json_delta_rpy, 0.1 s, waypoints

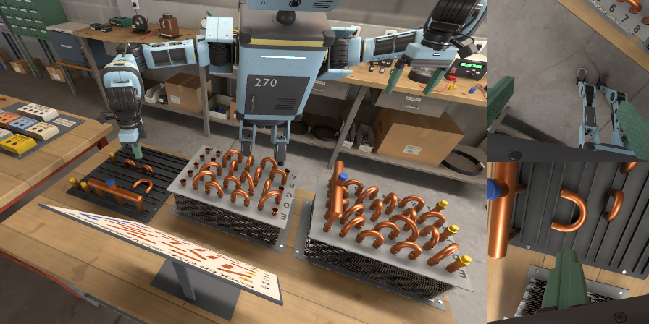R 420 -523 181, 4 -4 -100, -99 -11 -3, 0. L 409 331 440, 0 0 -100, 0 -100 0, 110. Base. Camera 1027 -199 705, -74 6 -67, 4 100 5

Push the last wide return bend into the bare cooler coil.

{"right": {"position": {"x": -2.6, "y": -4.5, "z": -20.3}, "rotation": {"roll": -5.9, "pitch": -3.0, "yaw": 11.0}, "grip": 0.36}, "left": {"position": {"x": 0.0, "y": -0.2, "z": -0.3}, "rotation": {"roll": -0.2, "pitch": -0.1, "yaw": 0.0}}, "base": {"forward": 0.1, "left": -0.1, "turn_left": 0.0}}
